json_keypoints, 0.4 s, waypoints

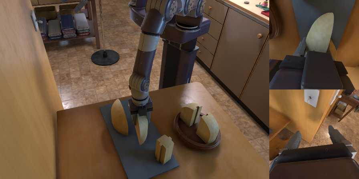R 417 -371 408, 83 4 -55, 26 -91 32, 94. L 469 335 104, -5 3 -100, 89 -45 -6, 50. Base. Camera 878 796 816, -47 -59 -65, -78 62 1
{"right": {"points": [317.3, -376.0, 474.3, 402.5, -319.0, 389.8, 431.7, -423.2, 425.9]}, "left": {"points": [474.5, 331.1, 223.5, 500.3, 318.9, 101.7, 437.5, 350.6, 105.6]}, "base": [0.0, 0.0, 0.000]}

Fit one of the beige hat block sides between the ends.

{"right": {"points": [315.8, -376.9, 474.4, 401.2, -319.9, 390.0, 430.2, -424.0, 426.1]}, "left": {"points": [412.2, 366.7, 300.6, 432.6, 356.5, 179.5, 382.2, 381.4, 182.0]}, "base": [0.1, 0.4, -0.001]}
